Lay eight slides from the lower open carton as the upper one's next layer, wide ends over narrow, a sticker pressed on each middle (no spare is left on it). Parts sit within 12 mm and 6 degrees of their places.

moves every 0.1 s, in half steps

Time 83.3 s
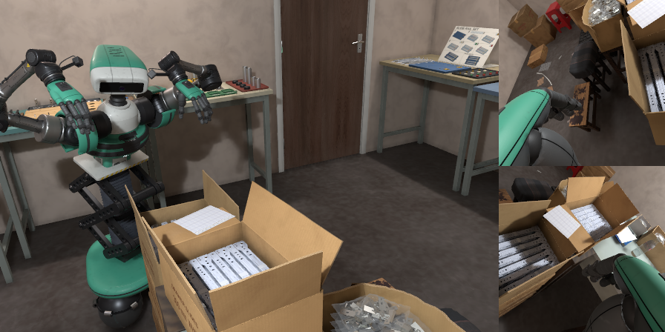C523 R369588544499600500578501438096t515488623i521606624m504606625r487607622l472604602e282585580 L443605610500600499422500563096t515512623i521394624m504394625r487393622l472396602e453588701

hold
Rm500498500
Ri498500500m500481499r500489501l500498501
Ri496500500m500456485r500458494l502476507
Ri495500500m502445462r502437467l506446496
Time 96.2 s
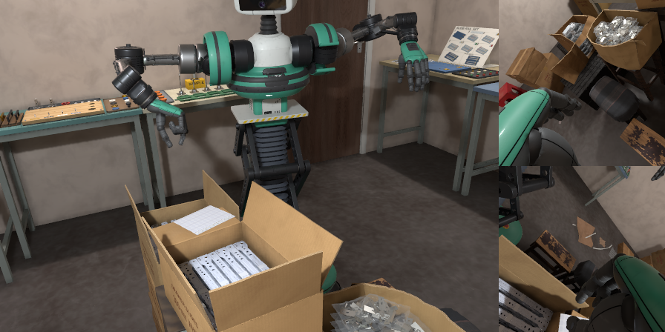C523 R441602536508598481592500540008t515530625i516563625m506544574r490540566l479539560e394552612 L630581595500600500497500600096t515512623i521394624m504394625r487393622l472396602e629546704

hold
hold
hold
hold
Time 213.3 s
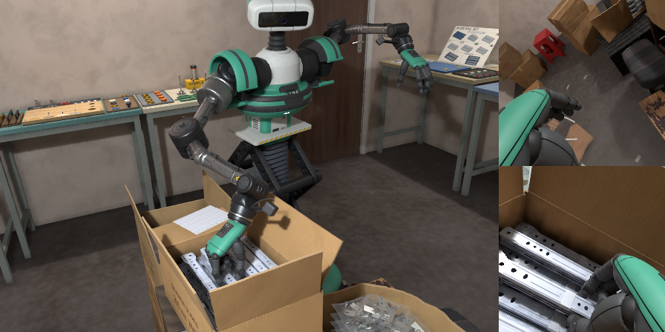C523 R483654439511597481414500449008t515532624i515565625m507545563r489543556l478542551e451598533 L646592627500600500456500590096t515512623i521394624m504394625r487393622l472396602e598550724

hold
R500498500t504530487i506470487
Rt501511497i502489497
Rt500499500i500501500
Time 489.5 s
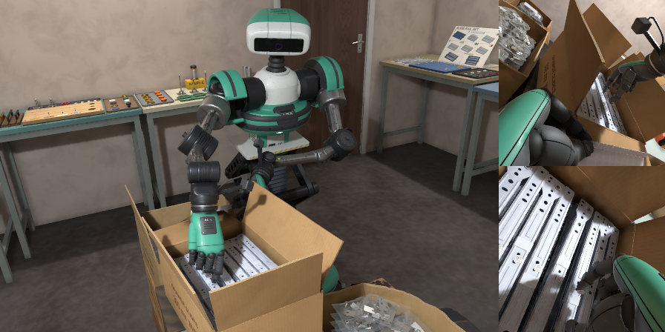C523 R470645442477596518525524406020t515526625i520580625m507542572r490539565l478539559e457605537 L482639503419521445442489581000t515457624i517449625m507455563r490457556l478458551e576635598

hold
hold
Rt500505500
Rt501511498
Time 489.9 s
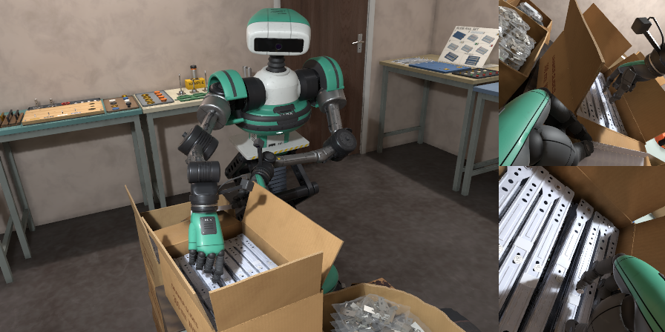C523 R470645442477596518525524406019t515527625i521580625m507542572r490539565l478539559e457605537 L482639503419521445442489581000t515457624i517449625m507455563r490457556l478458551e576635598

Rt501512497
Rt502512497
Rt502511496
Rt502511495
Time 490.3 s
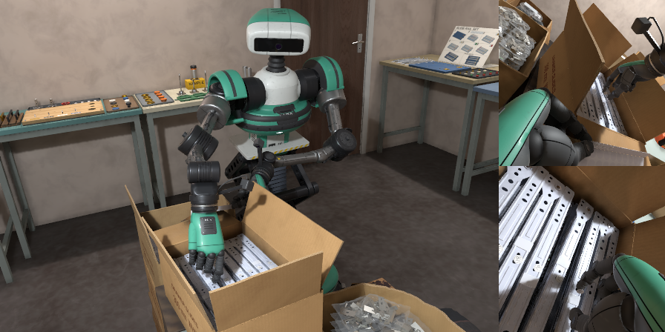C523 R470645442477596518525524406006t516540622i521580625m507542572r490539565l478539559e457605537 L482639503419521445442489581000t515457624i517449625m507455563r490457556l478458551e576635598

Rt502511495
Rt502511495 Lt503475488i505526486
Rt502510494
Rt502510494
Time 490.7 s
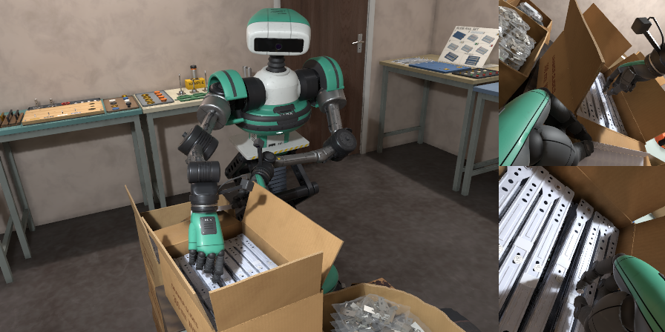C523 R470645442477596518525524406000t519555615i521580625m507542572r490539565l478539559e457605537 L482639503419521445442489581000t515457624i517449625m507455563r490457556l478458551e576635598

Rt502508495
Rt501506497
Rt501505498i500496500
Ri502498501
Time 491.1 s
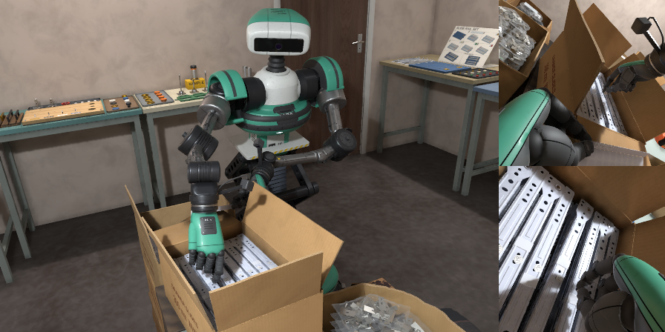C523 R470645442477596518525524406000t521562610i521579625m507542573r490539565l478539559e457605537 L482639503419521445442489581000t515457624i517449625m507455563r490457556l478458551e576635598

Rt501504499i502498501
Rt501504498i501498500
Rt501505497i500498500
Rt501506496i500498500
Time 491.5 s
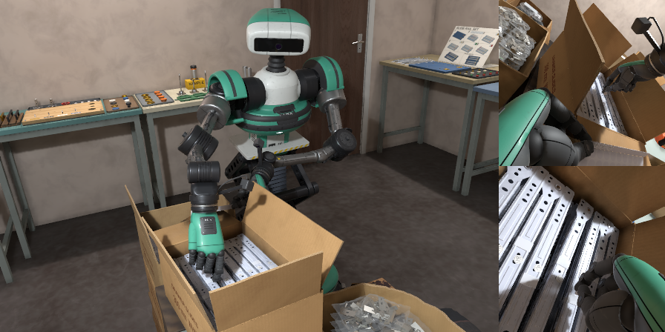C523 R470645442477596518525524406000t522566609i523576626m507542573r490539565l478539559e457605537 L482639503419521445442489581000t515457624i517449625m507455563r490457556l478458551e576635598

Rt501506496i500498500
Ri500498500
hold
Rt500504496i500498500
Rt500503497
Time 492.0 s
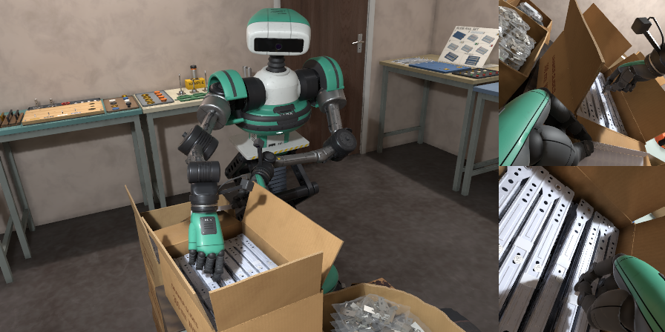C523 R470645442477596518525524406000t523570607i523576626m507543573r490539565l479539559e457605537 L482639503419521445442489581000t515457624i517449625m507455563r490457556l478458551e576635598

Rt500502498
hold
Rt499498501
Rt498495503
hold
Rt499496502i500498500
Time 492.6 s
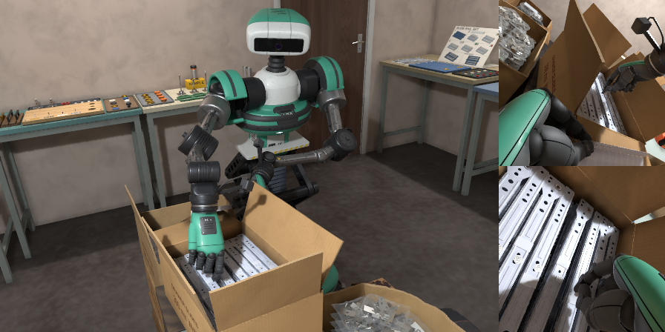C523 R470645442477596518525524406000t522566609i523574626m507542573r490539565l478539559e457605537 L482639503419521445442489581000t515457624i517449625m507455563r490457556l478458551e576635598

Rt499496502i500498500
Rt499496502i500498500
Rt499496503i499498500
Rt498497503i499498500
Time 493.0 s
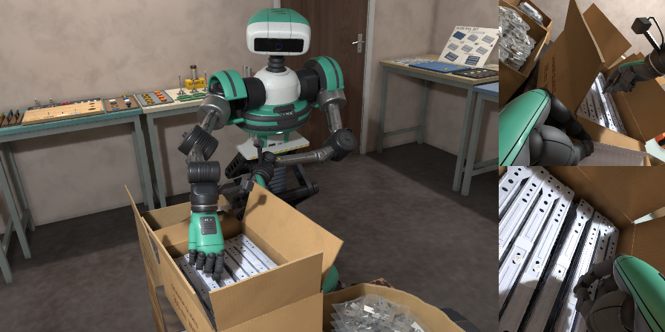C523 R470645442477596518525524406000t521561611i523572626m507542573r490539565l478539559e457605537 L482639503419521445442489581000t515457624i517449625m507455563r490457556l478458551e576635598

Rt499498503i500498500
Ri500498500
Ri500498500
Rt500500501i500498500
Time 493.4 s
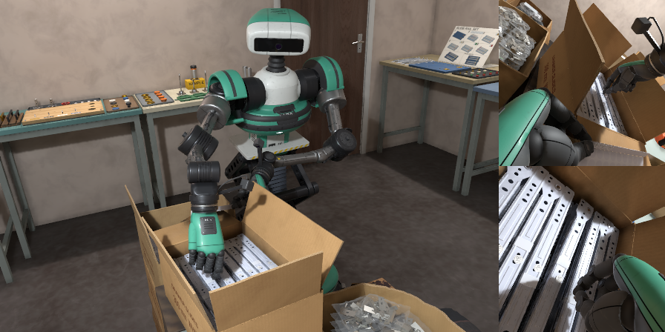C523 R470645442477596518525524406000t520559615i522569626m507542573r490539565l478539559e457605537 L482639503419521445442489581000t515457624i517449625m507455563r490457556l478458551e576635598

Ri500498500
Rt500499501i500498500
Rt499499501i499498500
Rt499499501i499498500
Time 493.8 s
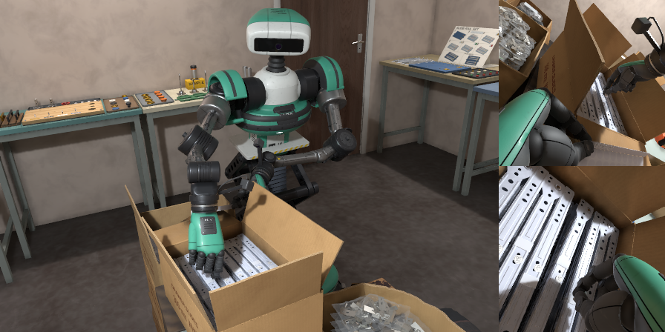C523 R470645442477596518525524406000t520558616i522567626m507542573r490539565l478539559e457605537 L482639503419521445442489581000t515457624i517449625m507455563r490457556l478458551e576635598

Ri499498500
Rt500499501i500498500
Rt499498501i500498500
Ri500498500
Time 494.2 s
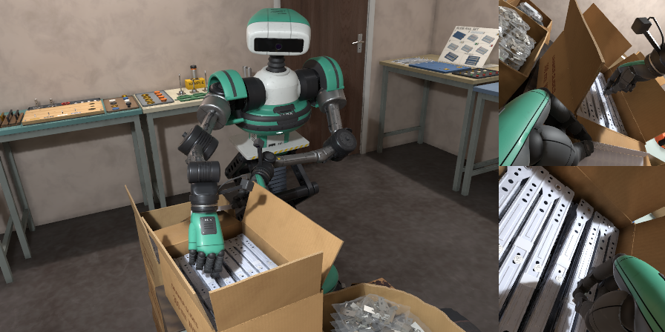C523 R470645442477596518525524406000t520557617i521566626m507542573r490539565l478539559e457605537 L482639503419521445442489581000t515457624i517449625m507455563r490457556l478458551e576635598

Ri500498500
Ri500497500
Rt499501500i500497500
Rt499503499i500496499
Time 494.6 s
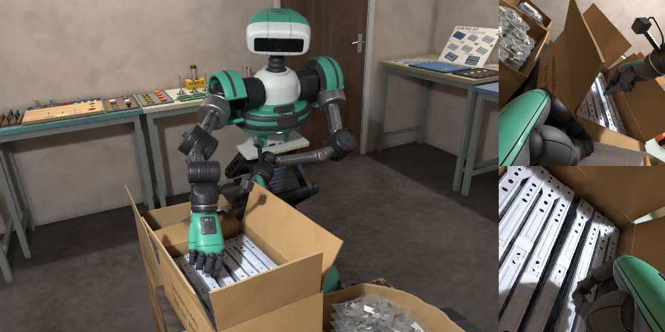C523 R470645442477596518525524406000t519556617i521564627m507542573r490539565l478539559e457605537 L482639503419521445442489581000t515457624i517449625m507455563r490457556l478458551e576635598

Rt500504499i500495499
hold
Rt501501499
Rt502505497
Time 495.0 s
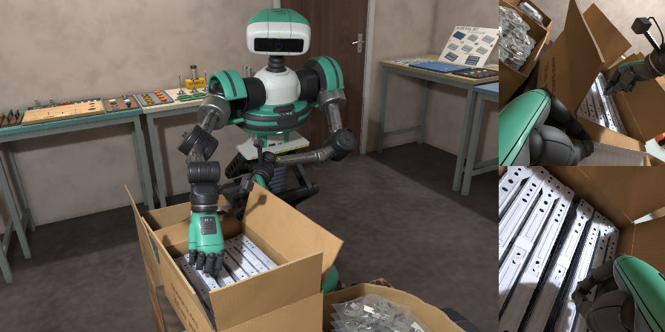C523 R470645442477596518525524406000t518557618i522563627m507542573r490539565l478539559e457605537 L482639503419521445442489581000t515457624i517449625m507455563r490457556l478458551e576635598

hold
Rt502505497
Rt502507495
hold
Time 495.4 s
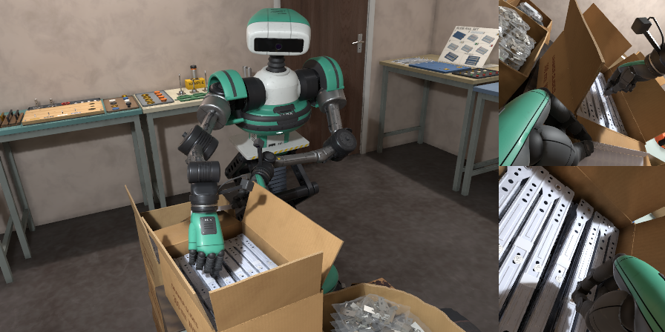C523 R470645442477596518525524406000t519558617i522563627m507542573r490539565l478539559e457605537 L482639503419521445442489581000t515457624i517449625m507455563r490457556l478458551e576635598

Rt503509494
Rt503510494
Rt502508495
Rt501504498i499496499
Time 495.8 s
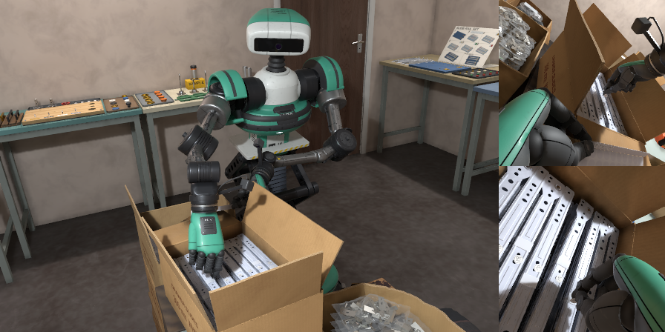C523 R470645442477596518525524406000t520560615i522565627m507542573r490539565l478539559e457605537 L482639503419521445442489581000t515457624i517449625m507455563r490457556l478458551e576635598

Rt501502499i499495499
hold
Rt501502499
hold
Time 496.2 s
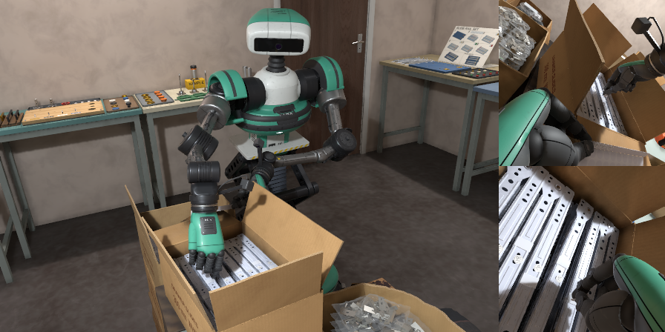C523 R470645442477596518525524406000t519559616i522566627m507542573r490539565l478539559e457605537 L482639503419521445442489581000t515457624i517449625m507455563r490457556l478458551e576635598

hold
hold
R498502495t501503498
R495506491
